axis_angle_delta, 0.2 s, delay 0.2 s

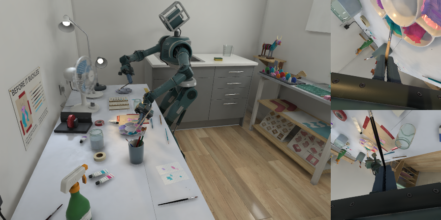R 449 275 205, -14 76 -63, -63 -56 -53, 3. L 434 707 82, 38 84 -39, -80 9 -59, 7. Base. Camera 572 1831 685, -23 -88 -42, -97 23 3

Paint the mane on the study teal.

right position: 0.0 0.0 0.0; gripper: 0.0
left position: -0.1 -1.1 2.5; rotation: -0.54 0.83 -0.12 0.4; gripper: 0.0
base: 0.0 0.0 0.0
